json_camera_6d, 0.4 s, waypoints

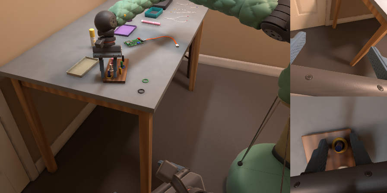R -149 -90 1027, 2 95 30, -100 2 -2, 39. L -6 174 508, -58 -4 82, 76 -38 52, 110. Camera 591, 0 -79 -62
{"right": {"position": [-0.149, -0.090, 1.027], "rotation": [0.027, 0.296, -0.955, -1.000, 0.023, -0.021], "gripper": 0.039}, "left": {"position": [-0.006, 0.174, 0.508], "rotation": [-0.291, -0.924, -0.249, 0.763, -0.381, 0.521], "gripper": 0.110}}

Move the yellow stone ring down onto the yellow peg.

{"right": {"position": [-0.148, -0.093, 1.025], "rotation": [0.028, 0.296, -0.955, -1.000, 0.022, -0.022], "gripper": 0.022}, "left": {"position": [-0.006, 0.174, 0.508], "rotation": [-0.290, -0.924, -0.249, 0.763, -0.380, 0.522], "gripper": 0.110}}
